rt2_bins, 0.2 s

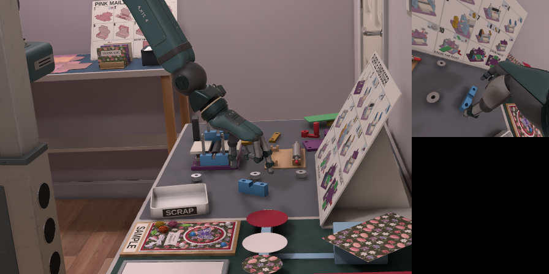R -78 -634 67, 13 -9 -99, -44 -90 2, 57, tips 15 -2 125, 15 96 125, 6 43 74. Base. Camera -1498 -868 591, 93 22 -30, 20 -98 -8

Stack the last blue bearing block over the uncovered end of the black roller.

0 129 128 126 128 128 128 105 128 128 128 128 128 128 128 128 128 128 128 128
